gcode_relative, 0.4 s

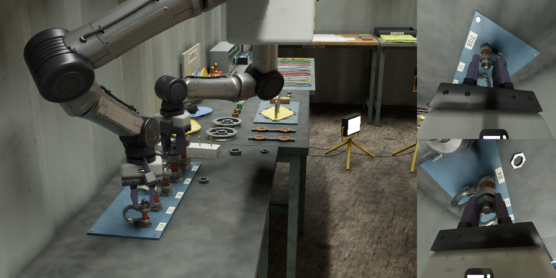R 294 -177 110, 0 0 -100, -98 22 0, 32. L 295 116 75, 0 0 -100, 95 30 0, 28. Base. Camera -77 1221 597, 18 -94 -31, -98 -18 -2

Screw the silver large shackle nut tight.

T1 G91 G1 X0.0 Y0.0 Z0.0 A0.0 B0.0 C0.2 S45.4
T2 G91 G1 X0.0 Y0.0 Z0.0 A0.0 B0.0 C0.0 S29.2
